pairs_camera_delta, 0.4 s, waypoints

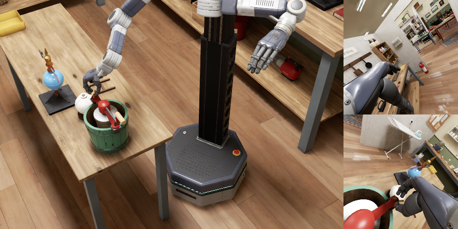R -361 -107 2056, 2 71 71, -93 -25 27, 19, tips 15 30 124, 24 63 125, 7 64 125, -10 40 63, -21 39 57. L 297 -164 1526, -28 89 37, 57 -16 81, 96, tips 15 12 123, 21 -106 124, 4 -106 125, -13 -107 122, -28 -104 102. Base. Camera 1606, -2 -71 -71

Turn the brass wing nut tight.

R: position x=+2 y=-4 z=-4 rotation rx=-0.6 ry=-31.1 rz=-31.7 grip=-1 thumb thumb_x=+0 thumb_y=+1 thumb_z=+0 index index_x=+0 index_y=+1 index_z=+0 middle middle_x=+0 middle_y=+0 middle_z=+0 ring ring_x=+0 ring_y=+0 ring_z=+3 little little_x=+0 little_y=+0 little_z=+2 | L: position x=+0 y=-1 z=+0 | base forward=+0 left=+0 turn_left=+0.0
